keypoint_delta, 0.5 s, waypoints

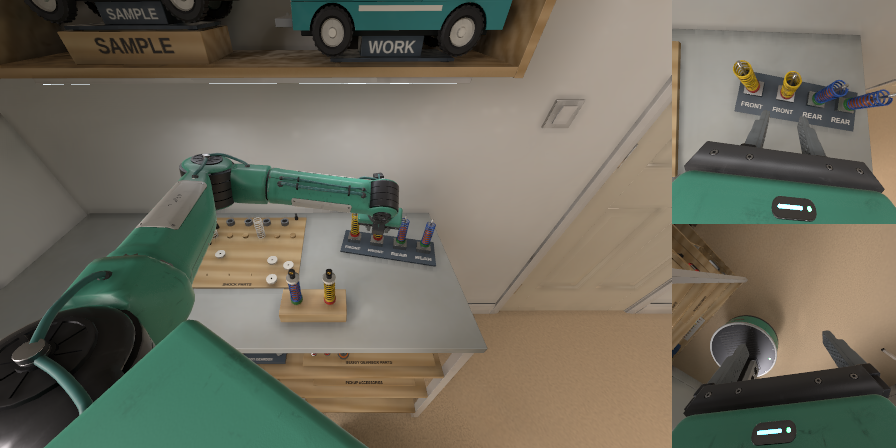R 550 513 6, 0 100 0, 86 0 -51, 110. L 125 513 562, 10 86 49, 98 0 -19, 42. Base. Head 31 41. Camera 658, 0 66 75, 100 0 0

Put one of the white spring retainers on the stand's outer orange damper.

R499500500501500500501499500 L304551475516501485511501504 B500500500 E499500
